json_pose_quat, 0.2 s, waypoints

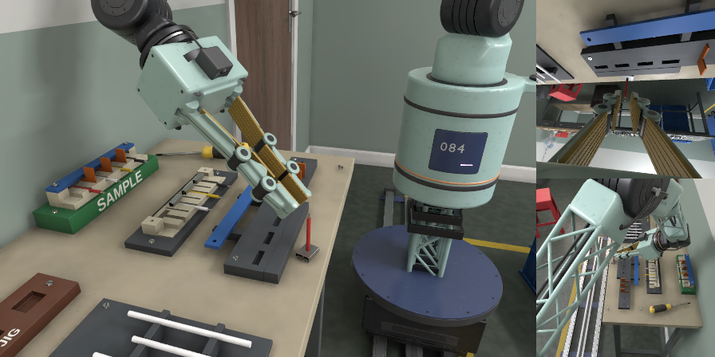R 742 -311 85, 24 72 -65, -95 33 1, 19. Base. Camera 1170 -202 336, -85 -27 -46, -29 96 -2
{"arm": {"position": [0.742, -0.311, 0.085], "rotation": [0.341, -0.526, 0.739, 0.247], "gripper": 0.019}, "base": [0.000, 0.000, 0.000]}

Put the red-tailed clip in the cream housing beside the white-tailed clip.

{"arm": {"position": [0.746, -0.301, 0.066], "rotation": [0.341, -0.525, 0.739, 0.246]}}
